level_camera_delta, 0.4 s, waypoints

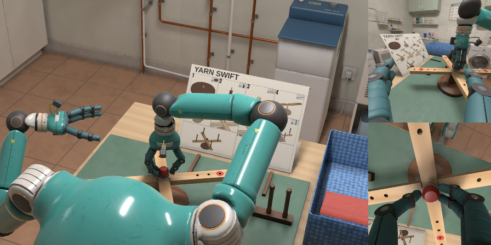R -36 1078 1306, -1 100 0, -100 -1 -1, 30, tips 0 -24 144, 12 24 146, -12 23 146. L -251 994 1423, 99 7 9, 9 0 -100, 126, tips 0 75 145, 12 -74 147, -12 -74 147. Base. Camera 1225, 1 57 82, 100 -2 0

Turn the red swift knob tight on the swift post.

R499500501500435500503t500499501i500500500m500501500
